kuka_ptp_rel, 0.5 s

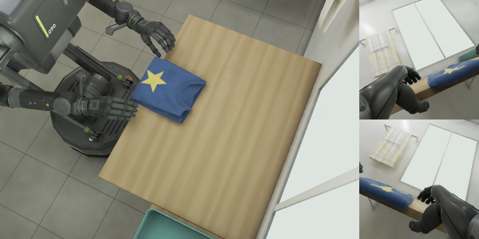R joints -27 11 -13 130 -42 0 55, 374 -110 9, 78 36 -52, 55 1 83, 62, tips 15 9 124, 21 85 126, 4 85 125, -13 86 122, -28 88 109. L joints -30 9 -7 131 -64 4 78, 369 139 9, 79 -33 -52, -55 -1 -83, 61, tips 15 -9 125, 21 -85 125, 4 -85 125, -12 -86 122, -28 -88 109. Torso joints 220. Base. Camera 754 -412 1074, -18 30 -94, 89 45 -3

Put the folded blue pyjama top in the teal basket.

R: PTP_REL {A1 0.61, A2 -5.07, A3 -4.10, A4 -1.04, A5 -2.81, A6 -0.20, A7 -3.73}
R: GRIP(61.6)
L: PTP_REL {A1 0.55, A2 -4.83, A3 -3.99, A4 -0.69, A5 -2.33, A6 0.09, A7 -3.88}
